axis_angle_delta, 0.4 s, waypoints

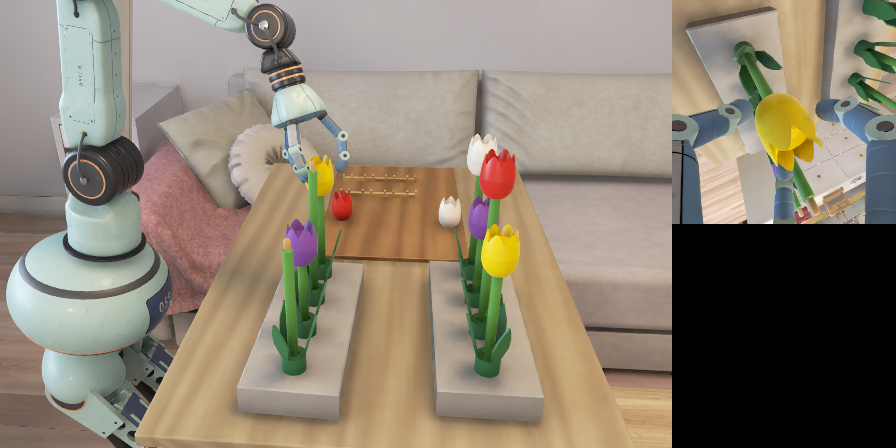R 411 -127 257, 32 -29 -90, 67 -61 43, 62, tips 0 -39 146, 34 20 147, -34 20 146. Base. Camera 533 -1145 665, -8 89 -45, 100 8 -1

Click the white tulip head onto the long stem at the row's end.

position: -0.3 1.6 4.0; rotation: 0.63 -0.55 0.55 0.4; gripper: 6.8; thumb: 0.0 -0.3 0.1; index: 0.2 0.1 0.0; middle: -0.3 0.1 0.1
base: 0.0 0.0 0.0
